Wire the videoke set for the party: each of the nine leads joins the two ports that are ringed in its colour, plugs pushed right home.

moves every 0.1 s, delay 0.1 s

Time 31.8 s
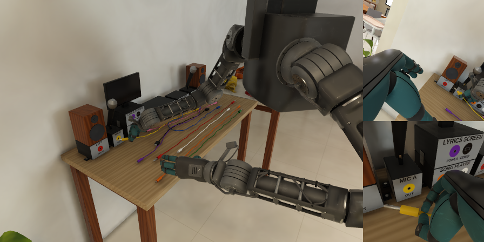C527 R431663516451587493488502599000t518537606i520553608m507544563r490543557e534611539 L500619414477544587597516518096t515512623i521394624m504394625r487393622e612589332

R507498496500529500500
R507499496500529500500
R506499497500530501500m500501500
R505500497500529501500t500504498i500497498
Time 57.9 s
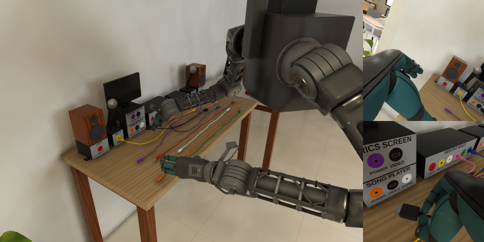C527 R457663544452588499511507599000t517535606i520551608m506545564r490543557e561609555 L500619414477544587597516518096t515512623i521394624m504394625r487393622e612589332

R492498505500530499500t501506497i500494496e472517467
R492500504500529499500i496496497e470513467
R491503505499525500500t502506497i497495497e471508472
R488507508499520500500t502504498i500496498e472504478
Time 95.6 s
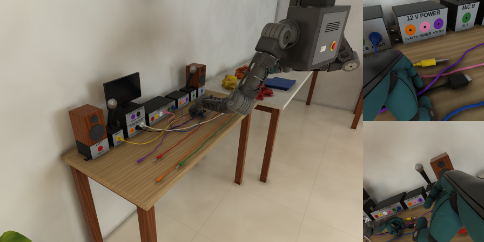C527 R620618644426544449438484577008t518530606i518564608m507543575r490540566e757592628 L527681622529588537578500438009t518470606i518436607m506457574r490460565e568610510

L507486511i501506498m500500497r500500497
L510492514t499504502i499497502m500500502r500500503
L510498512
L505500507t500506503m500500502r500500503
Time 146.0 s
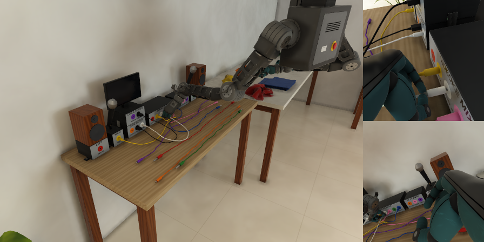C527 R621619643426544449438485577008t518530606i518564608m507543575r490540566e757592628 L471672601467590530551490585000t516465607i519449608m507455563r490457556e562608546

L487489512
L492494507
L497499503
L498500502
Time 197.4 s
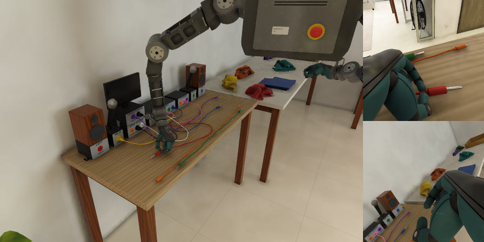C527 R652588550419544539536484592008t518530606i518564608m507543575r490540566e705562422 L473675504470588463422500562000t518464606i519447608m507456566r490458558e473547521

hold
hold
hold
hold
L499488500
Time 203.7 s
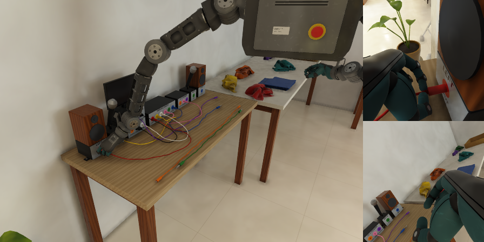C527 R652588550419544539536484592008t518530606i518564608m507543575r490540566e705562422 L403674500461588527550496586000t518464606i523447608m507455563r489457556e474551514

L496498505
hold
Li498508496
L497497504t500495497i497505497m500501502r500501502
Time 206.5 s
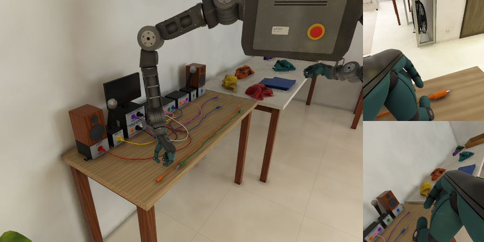C527 R652588550419544539536484592008t518530606i518564608m507543575r490540566e705562422 L478670467474588461416500555008t517470606i518437607m507457574r490460566e469541513

L503522499
L500514500500500500500
hold
hold
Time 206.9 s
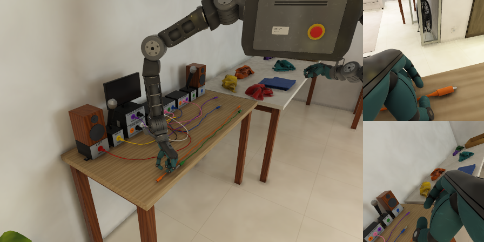C527 R652588550419544539536484592008t518530606i518564608m507543575r490540566e705562422 L479676466475588460416500554008t517470606i518437607m507457574r490460566e471547510

hold
L496507493t500496500i500505500
L492513487500501500500
L494514488t500496500
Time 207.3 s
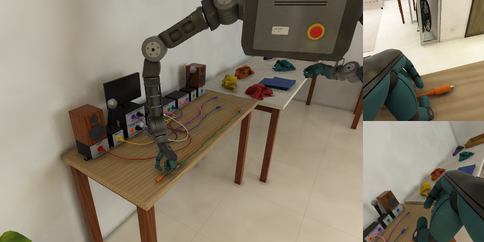C527 R652588550419544539536484592008t518530606i518564608m507543575r490540566e705562422 L477679464475588461416500554004t517467606i518440608m507457574r490460566e473550507

L497512495500502500500i501505500
L499507500t500498500i501505500
Lt500498500
L501502500t499503501i500504501
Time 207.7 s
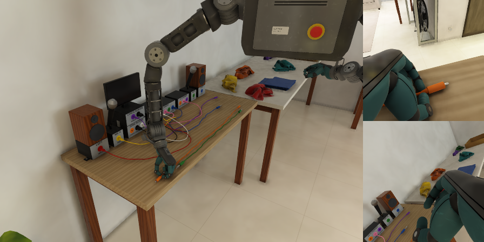C527 R652588550419544539536484592008t518530606i518564608m507543575r490540566e705562422 L476682463474588461417500556000t518464606i519445607m507457574r490460566e475553506

Lt500502500i499500500
Lt500499499i500501499m500500499r500500499
Lt500496498i500502498m500500497r500500497
Lt500496499
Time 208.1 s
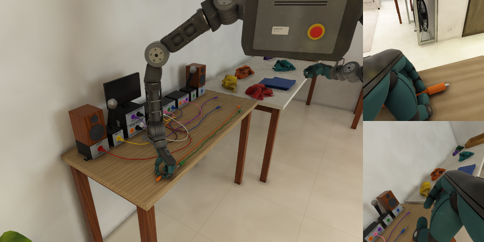C527 R652588550419544539536484592008t518530606i518564608m507543575r490540566e705562422 L477682462474588461417500556000t518464605i519446606m507457573r490459565e475553506

Li501503499m500500497r500500497
Lm500500497r500500497
Lt500497499m500500497
L500500500i500503499m500500497r500500497
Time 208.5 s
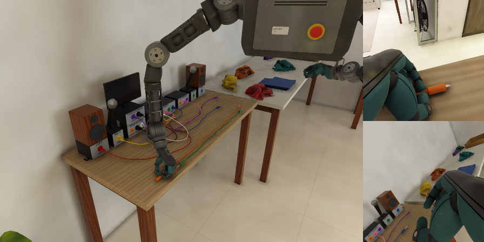C527 R652588550419544539536484592008t518530606i518564608m507543575r490540566e705562422 L477682462474588461417500556000t518464605i520447607m507456569r490459561e475553506

L500497500m500500497r500499497
L500493500
L500488500t500498500i500502500m500500497r500499498
L499485500t500499500m500499498r500499500
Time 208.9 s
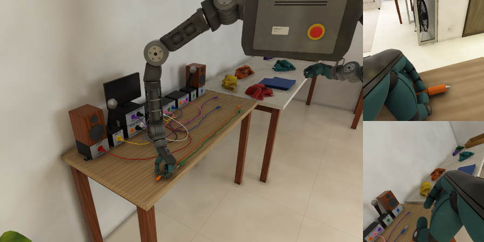C527 R652588550419544539536484592008t518530606i518564608m507543575r490540566e705562422 L477679462474588461417500556000t518464605i519447607m507456566r490458558e473550507

L500484500m500499500r500500501
L500485500t500498499m500500502r500500502
L500490500
L500496500
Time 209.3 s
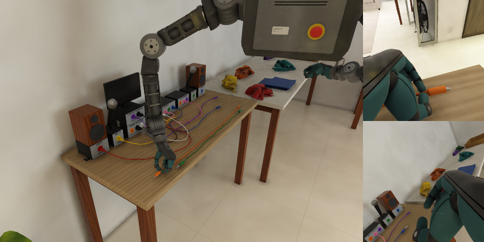C527 R652588550419544539536484592008t518530606i518564608m507543575r490540566e705562422 L477673462474588461417500556000t518464606i519447608m507456567r490458559e470544509

hold
hold
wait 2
L499500498 B502500500
L497500497 B505499501
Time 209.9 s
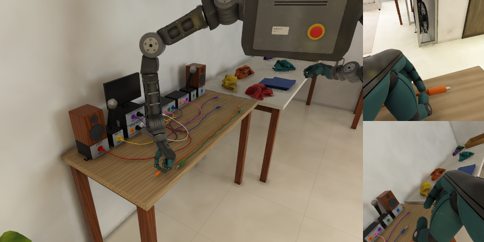C527 R652588550419544539536484592008t518530606i518564608m507543575r490540566e705562422 L477673462474588461417500556000t518464606i519447608m507456567r490458559e470544509

L495500496 B507498501
L495500494 B509498501
L493500491 B512497502
L491500491 B514496502
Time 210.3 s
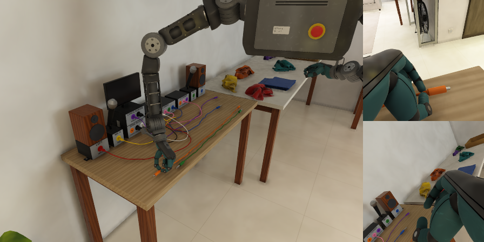C527 R653588554419544539535484592008t518530606i518564608m507543575r490540566e708562426 L476673462474588461417500555000t518464606i519447608m507456567r490458559e472544510

L493501491500501500500 B514496502
L492500490 B514497502
L491499490 B514497502
L492499492 B512496502
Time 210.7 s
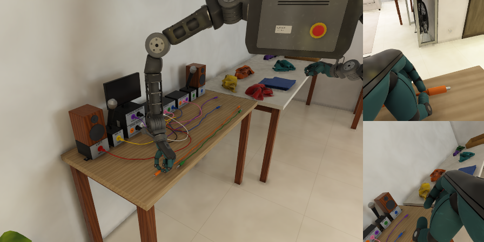C527 R657588559419544538535484592008t518530606i518564608m507543575r490540566e712562432 L476673463474588461417500556000t518464606i519447608m507456567r490458559e476545512

L495500493 B510497502
L495500493 B508498501
L495500497 B506499501
hold
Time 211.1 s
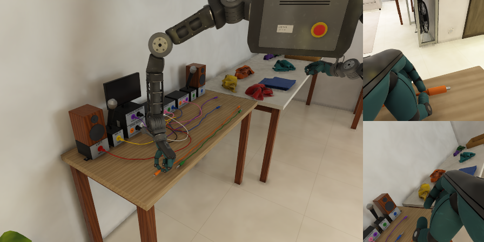C527 R659588563419544538534484593008t518530606i518564608m507543575r490540566e714562436 L477673463474588461417500555000t518464606i519447608m507456567r490458559e478545513

L499500499
hold
hold
hold
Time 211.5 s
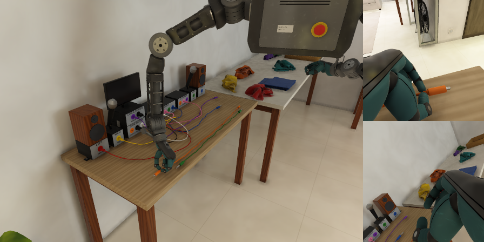C527 R659588563419544538534484593008t518530606i518564608m507543575r490540566e714562436 L477673463474588461417500555000t518464606i519447608m507456567r490458559e478545513

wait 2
R500497500e500497500 L500501500e502501498
R500492500e500492500 Le505501496
R500487500e500487500 Le508501494
R500484500e500483500 Le510501493
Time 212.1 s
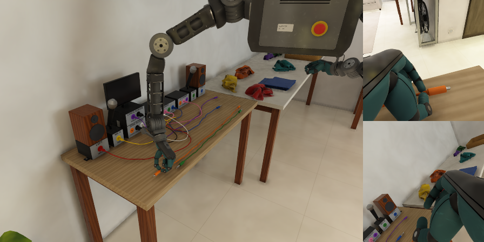C527 R659586563419544538534484593008t518530606i518564608m507543575r490540566e714559436 L477673463474588461417500555000t518464606i519447608m507456567r490458559e480545512

R500483500e501482500 Le512501493
R500483500e501482500 L500500500e513501493
R500485500e500484500 Le512501495
R500488500e500487500 Le510501496
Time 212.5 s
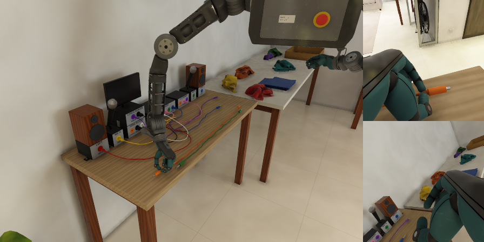C527 R659578563419544538534484593008t518530606i518564608m507543575r490540566e714551436 L477673463474588461417500555000t518464606i519447608m507456567r490458559e485546509

R500492500e500492500 L501499500
L500499500
hold
hold
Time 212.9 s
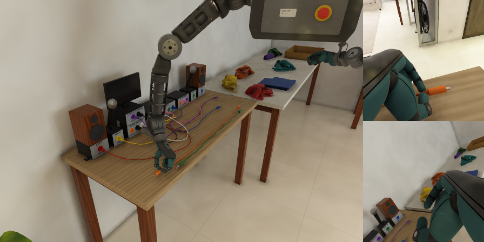C527 R659576563419544538534484593008t518530606i518564608m507543575r490540566e714549436 L477673463474588461417500555000t518464606i519447608m507456567r490458559e487546508

L500500500
hold
L500497500
L500487500t500497499
L501474500500501500500
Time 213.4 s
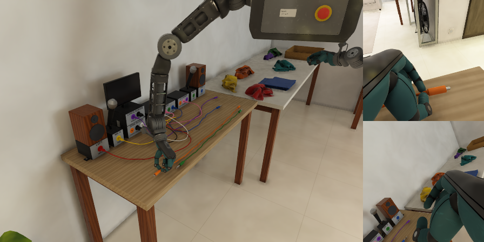C527 R659576563419544538534484593008t518530606i518564608m507543575r490540566e714549436 L477671463474588461417500555000t518464606i519447608m507456567r490458559e485543509

L504459500500504500500i500503499
L510448500500506500500
L514442500501508500500t500497499
L517440500501508500500t500496499i501504498m500500499r500500499e487452550
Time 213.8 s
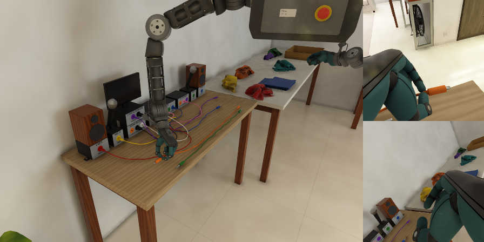C527 R659576563419544538534484593008t518530606i518564608m507543575r490540566e714549436 L480650463470588464422499562000t518464606i519447608m507456567r490458559e474523521

L518438500500508500500t500495498m500499498e495457553
L517438501500508500500t500494498i501505497r500499498e501461548
L515444500500508500500t501494497i501506497m500499498r500499498
L513451500500507500500t501493497i501507496m500500498r500499498
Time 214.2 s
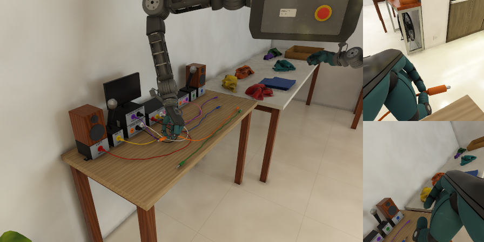C527 R659576563419544538534484593008t518530606i518564608m507543575r490540566e714549436 L486625464465588469430497571000t517463606i519447608m507455565r490457558e473506541

L511455504500509500500
Re500500499 L506459515501514500500r500500499e508468524
L499466526502519501500m500500499
L492479537502525502500
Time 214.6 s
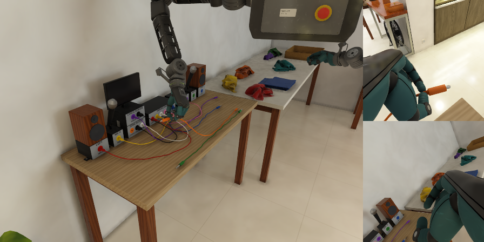C527 R659576563419544538534484593008t518530606i518564608m507543575r490540566e714549436 L488607470460589478446496584000t517463607i519447608m507455563r490457556e477493552

L486488543502529502500
L483495549502530502500
L481498550502530502500t501494497i501506497
L481501550502530502500i501505497
